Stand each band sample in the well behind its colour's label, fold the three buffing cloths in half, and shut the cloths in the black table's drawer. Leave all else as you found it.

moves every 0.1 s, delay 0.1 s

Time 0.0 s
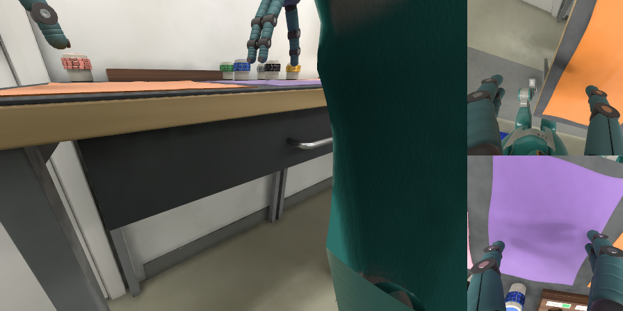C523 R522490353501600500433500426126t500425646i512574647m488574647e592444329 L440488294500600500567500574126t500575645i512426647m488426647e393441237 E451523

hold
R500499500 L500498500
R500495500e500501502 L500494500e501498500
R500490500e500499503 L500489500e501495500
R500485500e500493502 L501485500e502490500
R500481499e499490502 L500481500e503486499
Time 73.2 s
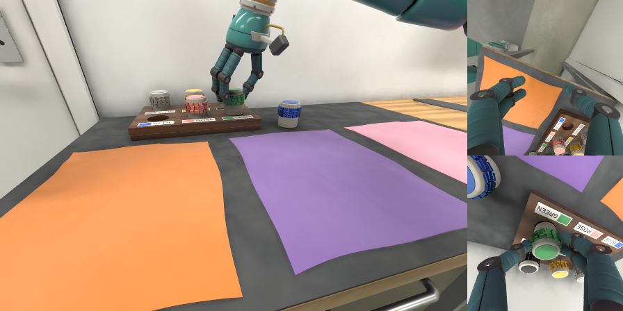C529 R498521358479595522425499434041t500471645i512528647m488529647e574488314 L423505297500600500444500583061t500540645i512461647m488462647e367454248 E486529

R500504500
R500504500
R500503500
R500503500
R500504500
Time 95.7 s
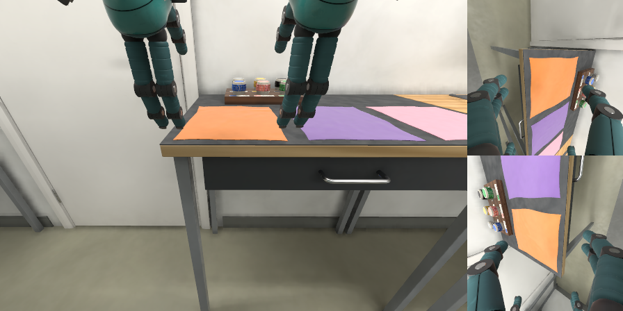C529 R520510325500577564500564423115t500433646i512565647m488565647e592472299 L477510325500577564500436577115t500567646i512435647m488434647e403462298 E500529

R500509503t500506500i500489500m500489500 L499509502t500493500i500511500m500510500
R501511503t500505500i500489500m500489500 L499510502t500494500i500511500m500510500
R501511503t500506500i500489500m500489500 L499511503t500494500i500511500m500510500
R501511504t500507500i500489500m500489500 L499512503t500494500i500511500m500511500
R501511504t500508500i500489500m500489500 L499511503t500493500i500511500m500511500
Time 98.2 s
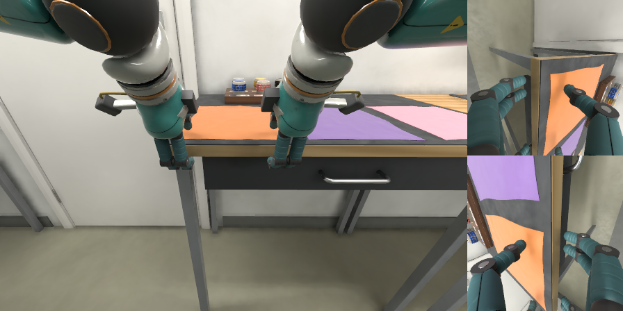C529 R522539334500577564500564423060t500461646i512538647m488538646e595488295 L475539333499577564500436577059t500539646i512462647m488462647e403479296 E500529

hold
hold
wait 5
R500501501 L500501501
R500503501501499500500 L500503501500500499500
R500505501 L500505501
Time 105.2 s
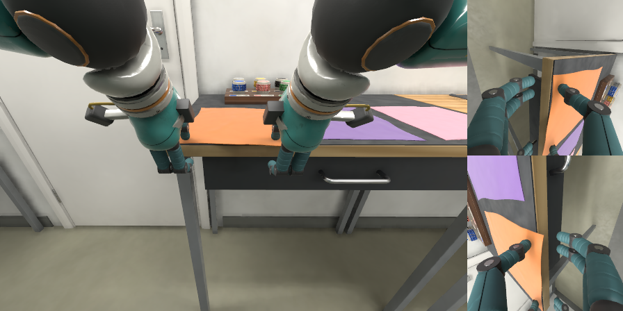C529 R522541329499575566501566425040t500469646i512526647m488526647e596491293 L476540328500575566499434575035t500528646i512476647m488475647e402482296 E500529

Rt500508498 Lt500489497
Rt500509498 L500502498t500489497
R500502498 L500499499t500489497
Rt500509498 L500497502t500489497
Rt500510498 L500498505
L500499507
R500502499 L500501507t500497500
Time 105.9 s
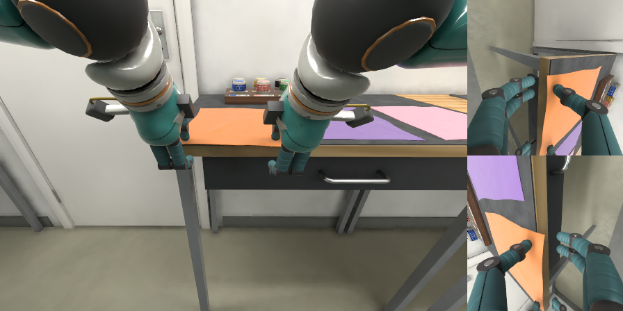C529 R522541329499575566501566425039t500470645i512526647m488526647e595491293 L476539329500576565499435576027t500520644i512476647m488475647e402481296 E500529

Rt500510498 L500503506t500500501
L500505504t500504502
Rt500510498 L500506503t500506503
Lt500508503
Lt500510504
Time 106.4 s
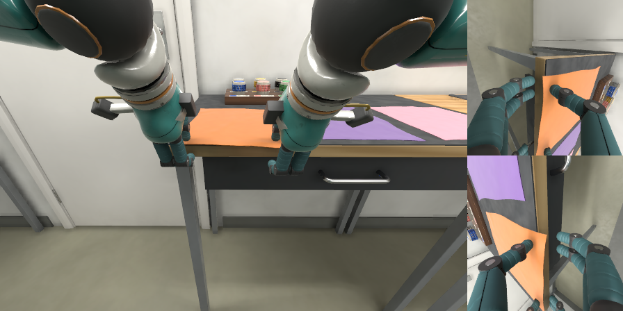C528 R522541329499575566501566425037t500472645i512526647m488526647e595491294 L476539331500575566499434575023t500516642i512476647m488475647e402481296 E500529

Lt500510504
Lt500510504
L499504502t500508503
Rt500509499 Lt500506502
Lt500504501
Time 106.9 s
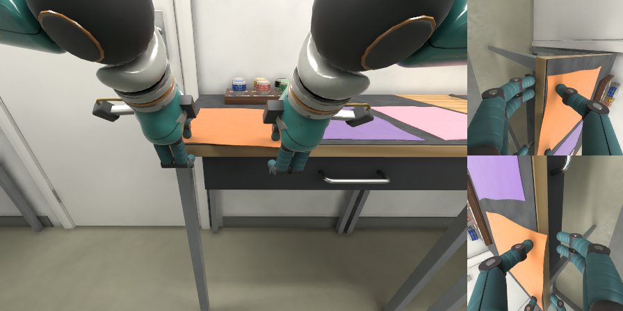C528 R522541329499575567501567425037t500473645i512526647m488526647e595491294 L476539331500576566499434575033t500526646i512476647m488475647e402482296 E500529

hold
Lt500501500
Rt500508498
L499503502t500499500
Lt500498499
hold
Lt500497499
Rt500507498
L499502500t500497500
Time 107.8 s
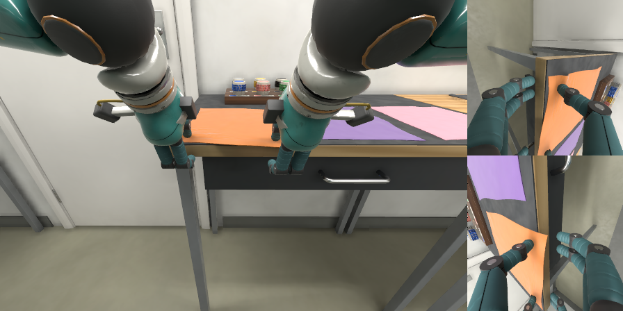C528 R522541329499575567500567425036t500473646i512526647m488526647e595491294 L476540331500575566499434575035t500528646i512476647m488475647e402482296 E500529

Lt500496500
R500503499t500507498 L499502498
R500502499 L499503497t500495499
L499503497t500494499
R500502498 L499502496t500493499
L499502495
L500502495t500492498
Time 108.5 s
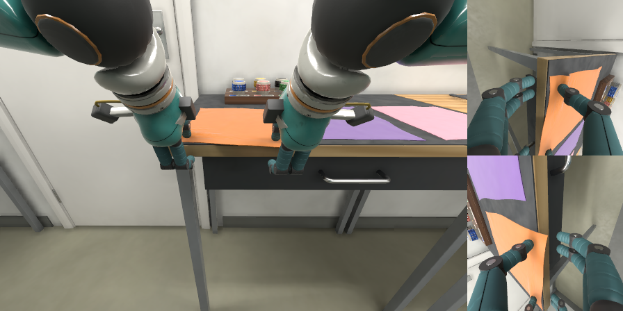C529 R522541329499575566501566425036t500473645i512526647m488526647e595491293 L476540330500575566499434575035t500528646i512476647m488475647e402482295 E500529

Rt500506498 L500503495t500492498
L500503495t500491498
L500502495t500491498
L500503494
R500502498 L500503494t500491498
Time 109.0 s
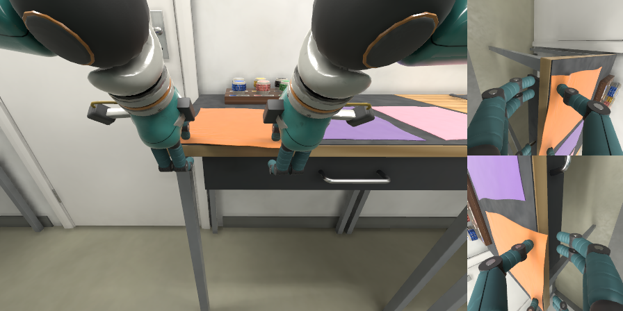C529 R522541328499575566501566425036t500473645i512526647m488526647e595491293 L475540329500575566499434575034t500527646i512476647m488475647e402482295 E500529

L500503494t500491497
Rt500506499 L500502495t500490497
L500503496
L500503497
Rt500506499 L500503497
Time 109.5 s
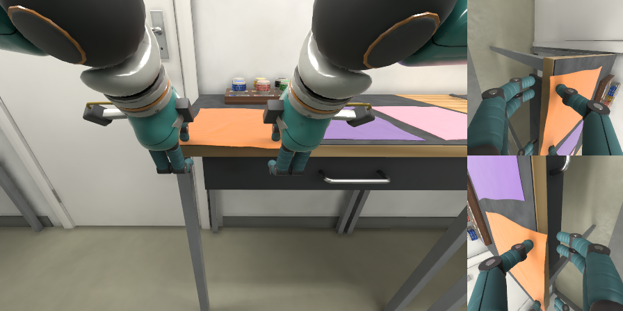C529 R522541328499575566501566425037t500473645i512526647m488526647e595491293 L475539327500575566499434575032t500525645i512476647m488475647e402483295 E500529

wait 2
R501501499t500504499i500498499m500498499 Lt500495499i500503499m500502499
Rt500509498i500493499m500494499 L500502498t500491497i500507498m500507498
R500500500t500516495i500488497m500488497 L500501498t500498500i500502500m500501500
Rt500525490i500482494m500482494 Lt500489496i500507498m500507498
R500500500t500499500i500502501m500502501 L500500499t500501500i500501501m500501501
Rt500502501i500502502m500502502 Lt500493498i500503499m500503499
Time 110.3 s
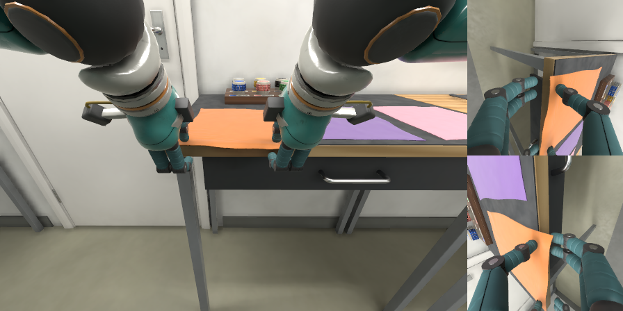C529 R522540329499575566500566425014t500482643i512513643m488513643e595491294 L475539327500575566499434575026t500524645i512482645m488481645e402483295 E500529

R501501499i500504503m500504503 L500500499t500487496i500507498m500507498
R501500501t500503500i500499500 L500499500t500497501i500501501m500502501
R501500502i500497500m500498500 Lt500503501i500501502m500501502
R501500502t500504500m500498500 L500500500t500500501i500498502m500497502
Rt500504499i500497499 Lt500491497i500506498m500505498
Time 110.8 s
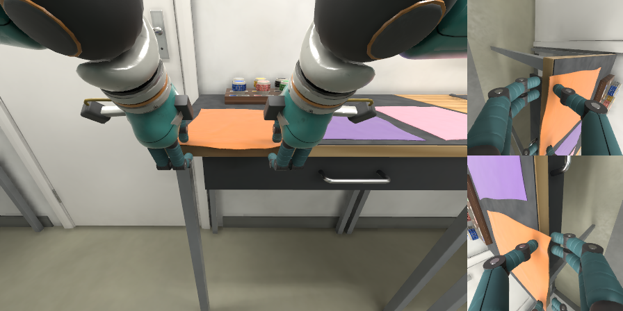C529 R522539328499575566501566425018t500481644i512516646m488516646e596491294 L475539327500576565499435576022t500522645i512484647m488483647e402482295 E500529

R500499501t500505499i500497499m500497499 L500499501t500496500i500503500m500503500
R501499501t500506498i500496499m500496499 L501499501t500496500i500504500m500504500
R501499501t500506498m500496499 Lt500503501m500502501
R500499501t500507498i500496499m500496499 L500499500i500503501m500504501
R500499501t500501502i500499502m500499502 L500499500t500494499i500504499m500504499
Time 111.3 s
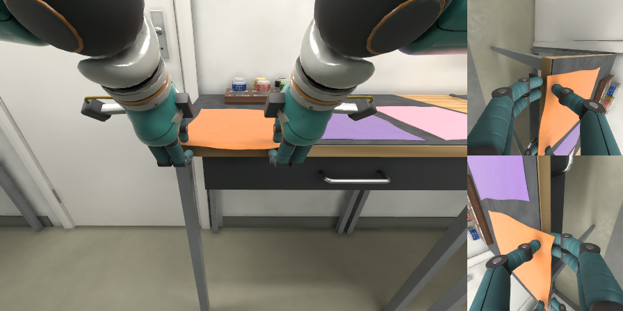C529 R522539329499575566501566425010t500485643i512512645m488512645e596490294 L476538327500576565499435576014t500519645i512488646m488487646e402482296 E500529

Rm500499502 L500499501t500485495i500509496m500508496
R500499500t500501502i500499502m500499502 L500499501t500496500i500505500m500505500
R500500501t500503501i500496500m500496500 Lt500498501m500502501
Rt500504500i500495500m500495500 Lt500504502i500501502m500500502
Rt500504500i500495500m500495500 Li500504500m500503500
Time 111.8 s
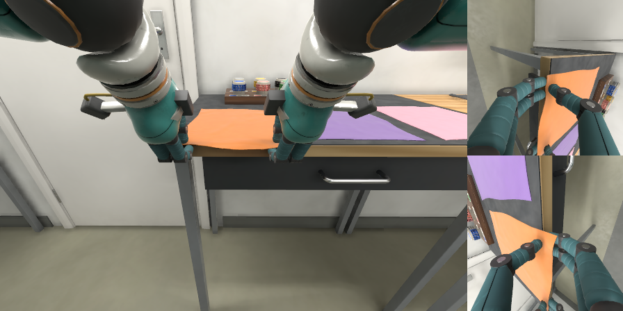C529 R522538329499575566501566425005t500487645i512509646m488510647e596490294 L476537327500576565499435576003t500514645i512494647m488493646e402482296 E500529

Rt500505500i500495500m500495500 L500502501i500505500m500504501
Rt500500499i500495500m500495500 Li500505500m500504500
R500503500t500499500i500495500m500494500 L500501500m500505500
Rt500503499i500498499m500498499 Lt500491497i500506497m500506497
Rt500508498i500496498m500496498 Lt500480491i500514492m500513492
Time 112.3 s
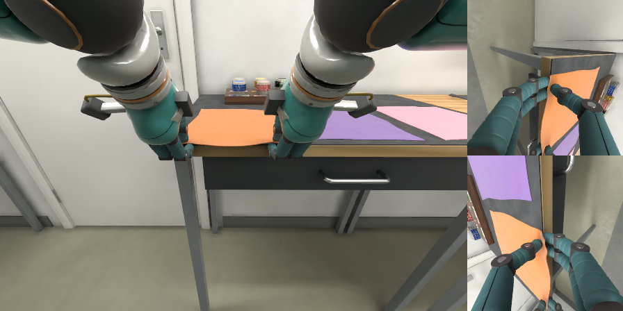C529 R522538329499575566501566425000t500487646i512503647m488503647e596490294 L476538327500576565499435576000t500516645i512500646m488499646e402482296 E500529

Lt500470484i500520487m500519488
Lt500473485i500518489
Lt500479489i500514492m500512494
Lt500483492i500511494m500510495
Lt500487494i500508495m500507497
Lt500491496i500505497m500504498
Lt500494498i500503499m500502500
Lt500493497i500504498m500503499
Lt500492497i500505498
Lt500490496i500506497m500505498
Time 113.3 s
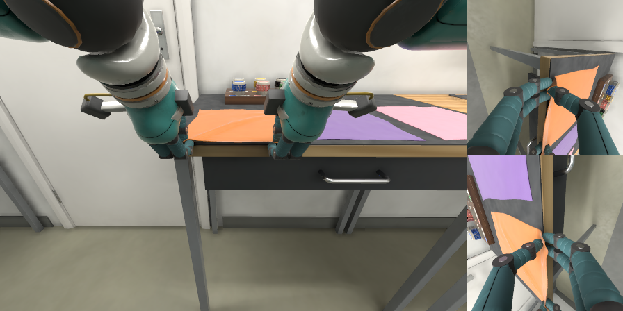C528 R522538329499575566500566425000t500488646i512504647m488504647e596490294 L476537327500575566499434575000t500511644i512503645m488502644e402482296 E500529

R500502499 L499502499
R500501498 L499501498t500489495i500507496m500506497
R500500496t500508497 L499499497t500488495i500508496m500507497
R500498494 L499497495t500487494i500509495m500507496
R500496493 L500495495t500486494m500508496
R501495494t500508497i500496498m500496498 L500495495t500485493i500510494m500509495
R501495494t500509497i500495498m500495498 L500495495i500511494
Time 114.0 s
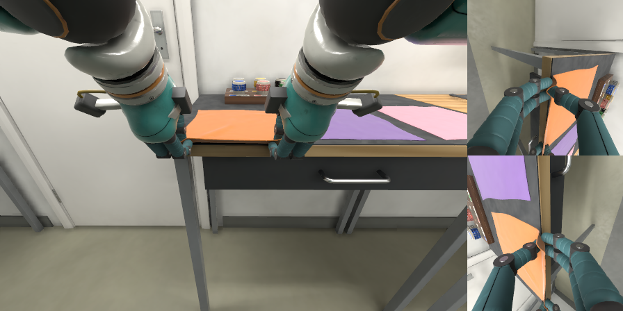C529 R522537327499575566501566425000t500490646i512502646m488503646e595490294 L476536325500576565499435576000t500511644i512503645m488502644e402481296 E500529

R501495494t500510496m500494497 L499495495t500484492m500510494
R500496496t500510495i500494497 L499497497t500483492i500512493m500511494
Rt500511495i500493497m500492497 L500499499t500483491i500513493m500512494
Rt500512494i500492496m500492496 Lt500482490m500513493
Ri500491496m500491496 Lt500481490i500514492
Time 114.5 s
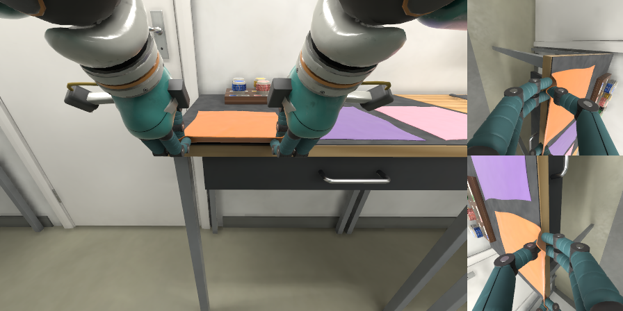C529 R522535325499575566501566425000t500491646i512502646m488503646e595489294 L476534323500576565499435576000t500510644i512503645m488502645e402481296 E500529

Rt500513494 Li500515491m500514492
Rt500514493i500490495m500491495 Lt500480489m500515492
Rt500515493m500490495 Lt500479488i500516490m500515491
Ri500489495m500489495 Li500517490m500516491
Rt500516492 Lt500478487
Rt500517491i500488494m500488494 Lt500477487i500518489m500517490
Ri500487494 Lt500477486
Rt500518490i500487493m500487493 Lt500476486i500519488m500518489
Rt500519490i500486493
Rt500520489m500486492
Ri500485492 L499500500
Rt500521488m500485492
Rt500522488i500484492
Rt500523487i500483491m500484491
Rm500483491
R500500498499500500500t500524486i500482490 L500499498499500500500
R500499495497500500500t500524485m500482490 L500499495498500500500
R500498492496500499500t500525485i500481489 L501498492496500500500
R500497489495500499500t500526484m500481489 L501497489494500501500
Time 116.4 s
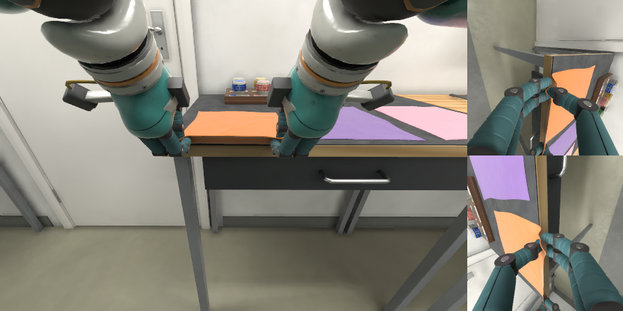C529 R521535323499577564500564423000t500492645i512502646m488502646e595489294 L476534322500577564499436577000t500509644i512502645m488502645e402481296 E500529

R499496486493500500500i500480489 L501496487494500501500
R500496485492500500500t500527483i500480488m500480488 L501496485493500500500
R500497485492500500500 L500497484492500500500
R500497485493500500500 L499498485492500500500e501493501
R500497485493500499500 L500498485493499500500
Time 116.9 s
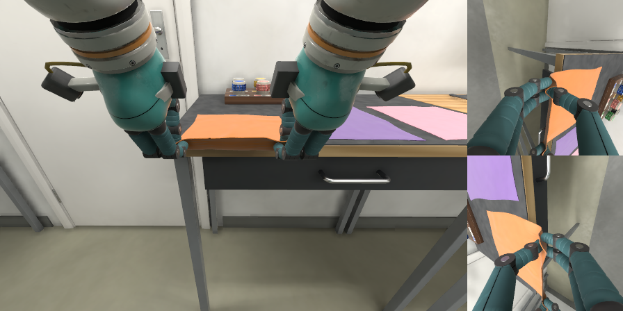C529 R521533316499584554501554416000t500492645i512501646m488501645e594488295 L476532315500584554500446584000t500509644i512502645m488502645e403479297 E500529

R501497485492500499500e498495502 L500497484493500500500
R501498485492500500500e500496501 L500497484492500500500
R501498485493500500500e500495502 L500498485492500500500
R501499485492500499500m500481489e499489504 L500499485492500500500
R501498485492500499500e499486504 L499498485493500500500
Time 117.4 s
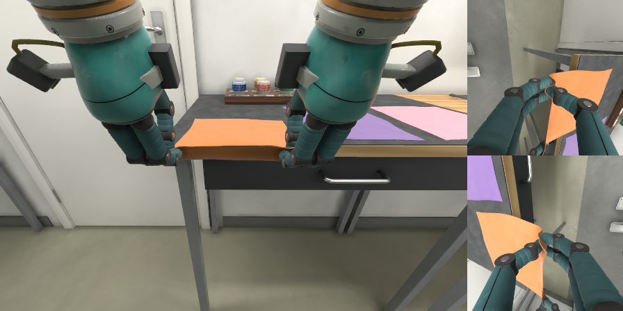C529 R521532307500591542501542409000t500492645i512501646m488501645e593486296 L476531306500591542500458591000t500509643i512502646m488502645e403477297 E500529

R501498485492500500500e500492501 L499498485493500500500
R501499485493500500500e500497500 L499499485492500501500
R501499487494500500500 L500499486493500501500
R500500490495500500500 L500500489495499500500
R500500493496500500500 L499501492496499500500
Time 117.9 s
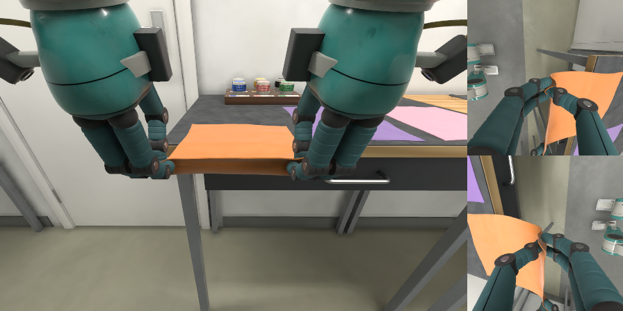C529 R521531299500595530501530405000t500492645i512501646m488501645e593483297 L476530297500596529500471596000t500508643i512502646m488502645e404476297 E500529

R501500496497500500500 L499500496
L500500499
hold
R500500500
hold
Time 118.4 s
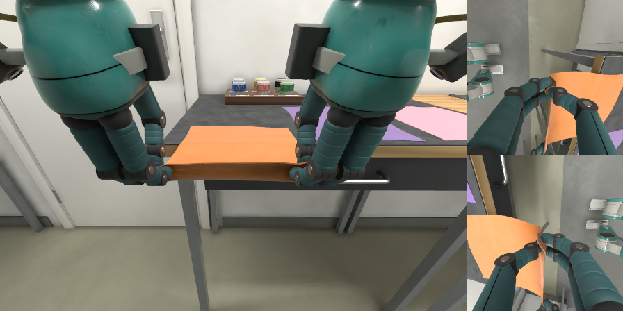C529 R521531297500597526501526403000t500492645i512501646m488501645e593483297 L477530295500597526499474597000t500508643i512502646m488502645e404477297 E500529

hold
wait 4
R501498501 L499498501
R501496502 L499495502
R501491504 L500491505
R501487506e501483503 L500488508500500500500
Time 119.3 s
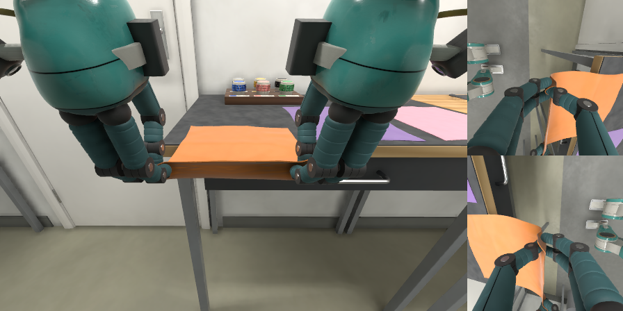C529 R521530297500597525501525403000t500492645i512501646m488501645e593482297 L476529295500597526499474597000t500508643i512502646m488502645e404476297 E500529

R501484508e501474503 L500484510
R501482510e502477502 L500482512
R501481512e502483500 L500482514500500500500
R502483513499500499500e502487500 L500483515499500500500
R502484515498500499500 L501483517498500500500
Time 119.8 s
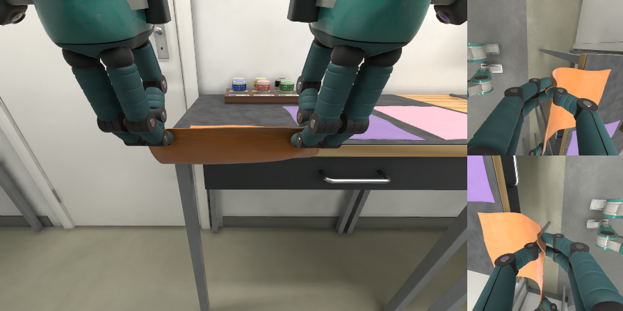C529 R518517299500597525501525403000t500492645i512501646m488501645e591468296 L473517299500597525500475597000t500508643i512502646m488502645e400466296 E500529

R501485516497500500500 L501485518497500500500
R501486518497500500500 L501486519497500500500
R501487519497500500500 L501487520497499500500
R501490520496500500500 L501490520496499500500
R502493521495500500500 L501492521495500500500
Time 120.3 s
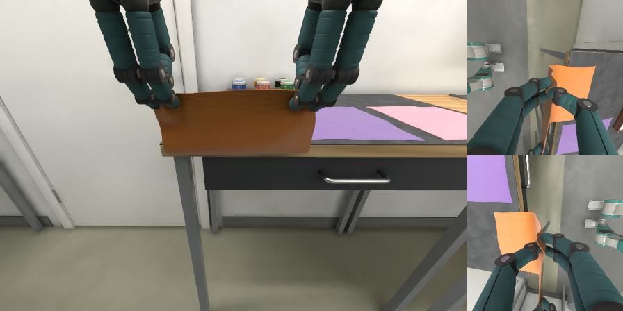C529 R522513310500598520501520402000t500492645i512501646m488501645e595467298 L478513310500598520500480598000t500508643i512502646m488502645e403465298 E500529

R501494522495500500500 L502494522495500500500
R501495522495500500500 L502496523495500500500
R501497521494500500500 L502497523495500500500
R501498521494500500500 L502497523494500500500
R501499522494500500500 L502499522494500500500
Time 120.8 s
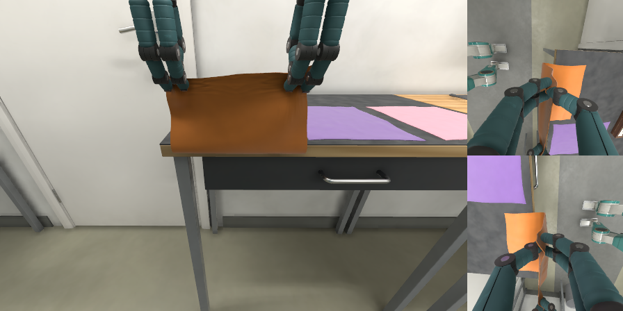C529 R523510322500600508501508400000t500492645i512501645m488500645e592466299 L479510323500600509500491600000t500508643i512502646m488502645e408465300 E500529

R501501522494500500500 L502501522494500500500
R501504521493500500500 L502504522493500500500
R501507520492500499500 L502507521492500500500
R501511519492500499500 L502510519493500500500
R500513517493500500500 L502513518493500500500
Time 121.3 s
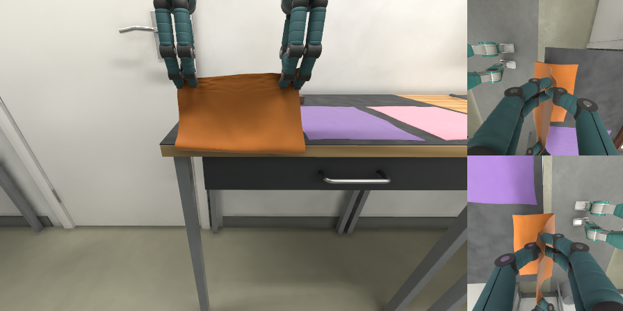C529 R524512332500600496500496400000t500492645i512501645m488500645e588467301 L480511333500600496500504600000t500508643i512502646m488502644e414466302 E500529

R501514516493500500500 L502515517493500500500
R501515516493500500500 L502515516493500500500
R501517514494500500500 L502516515494500500500
R500518512494500500500 L501518514494500500500
R500519511495500500500 L501519512494500500500
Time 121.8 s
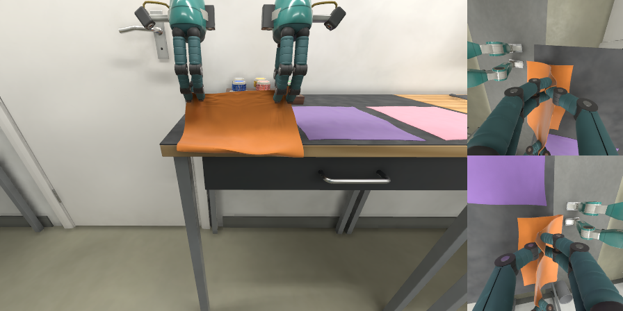C529 R524520341500598482500482402000t500492645i512501645m488500645e580471304 L481519342501598482500518598000t500508643i512502646m488503644e423470305 E500529

R500519509496500500500 L502520510495500500500
R501518507497500500500 L502518507497500500500
R501516505 L501516505
R500511503 L500511503
R500506502500500500500 L500507502500500500500
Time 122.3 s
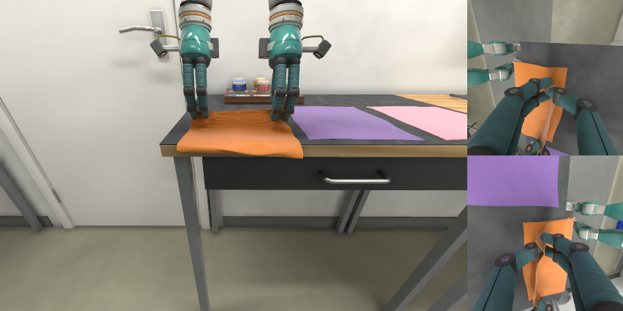C529 R525530345500597475500475403000t500492645i512501645m488500645e574475305 L481529346501597474500526597000t500508643i512502646m488503644e431474306 E500529

L500503501
R500501500
hold
hold
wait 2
R500500500499500500500
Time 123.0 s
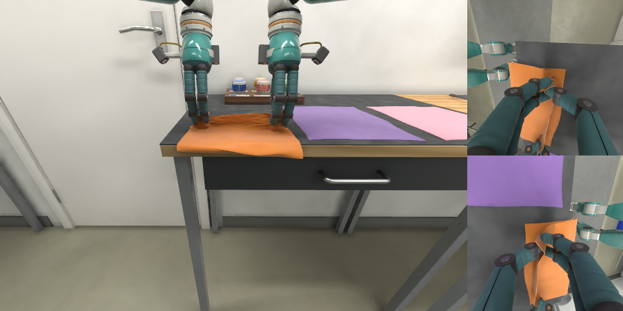C529 R525531346500597475500475403000t500492645i512501645m488500645e574476305 L481531347501597474500526597000t500508643i512502646m488503644e431475306 E500529

hold
hold
hold
R500501500 L500501500499500501500
R500502500 L500502501
R500504500498500500500 L500504502498500500500
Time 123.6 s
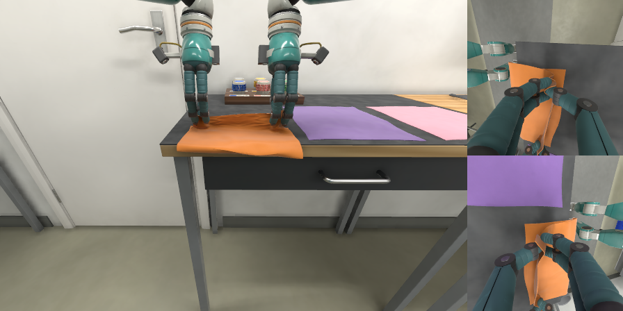C529 R525532346500597474500474403000t500492645i512501645m488500645e573476305 L481531347500596474500526596000t500508643i512502646m488503644e432475306 E500529

R501505500497500500500 L500505502497500500500
R501506500497500500500 L500506502497500500500
R501506500498500500500 L500505502498499500500
R501505500498500500500 L500504502
L500503502499500501500
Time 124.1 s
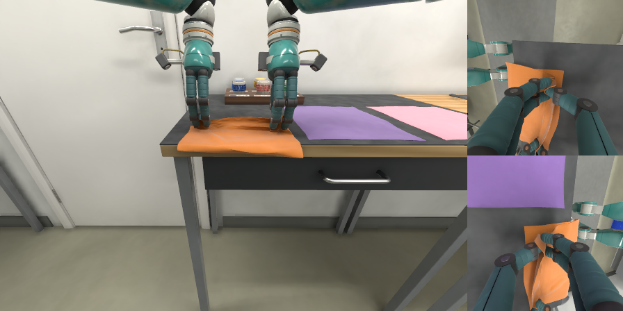C529 R525534345500595470500470405000t500492645i512501645m488500645e571477305 L481533348500595470499530595000t500508643i512502646m488503644e436476306 E500529

hold
L500502500
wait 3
R501502500
R501503500 L499503500
hold
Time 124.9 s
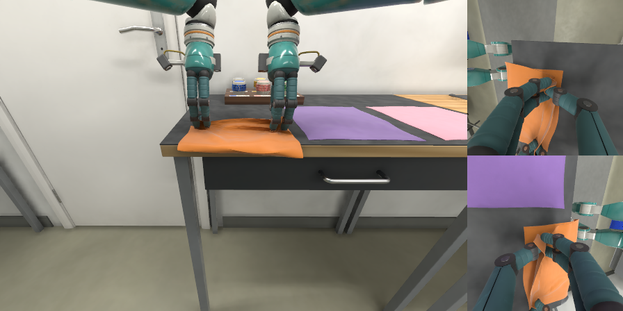C529 R525534345500595469501469405000t500492645i512501645m488500645e571478305 L481534348500595469499531595000t500508643i512502646m488503644e437476306 E500529

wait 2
R500502501 L500502501
R500502502 L500502502
R500502504 L500502503
R501502505 L499502504
R501502505 L499502505
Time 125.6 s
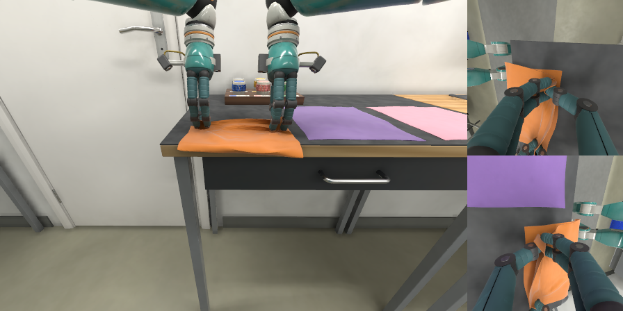C528 R525535346500595469501469405000t500492645i512501645m488500645e570478305 L481534349500595469499531595000t500508643i512502646m488503644e438476306 E500529

R501502506 L499502506
R500502506 L500501506
R500502506 L500501506
R500502506 L500502506
R501502506 L499502505
